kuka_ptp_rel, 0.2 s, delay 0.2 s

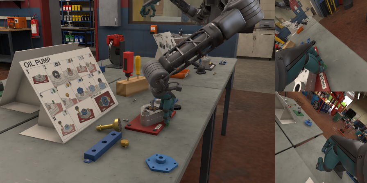R joints -1 72 28 126 72 -89 25, 441 -417 388, 1 -1 -100, 100 2 1, 13, tips 17 27 107, 17 67 108, 6 43 74, -10 41 66. L joints 46 80 -80 73 125 -78 -133, 335 549 33, -1 1 -100, 35 94 1, 2, tips 15 -33 125, 16 -56 126, 7 -44 67, -10 -41 59. Torso joints 429. Base. Camera 397 1468 417, 6 -96 -29, -100 -6 1

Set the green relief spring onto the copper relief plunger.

R: PTP_REL {A1 -0.01, A2 -0.01, A3 0.05, A4 -0.03, A5 0.01, A6 -0.04, A7 -0.06}
L: PTP_REL {A1 1.20, A2 3.42, A3 1.75, A4 6.04, A5 0.19, A6 0.08, A7 5.16}
L: GRIP(0.0)
L: SET_thumb({thumb_x 0.0, thumb_y 1.0, thumb_z 0.0})
L: SET_index({index_x -0.2, index_y -1.0, index_z -0.1})
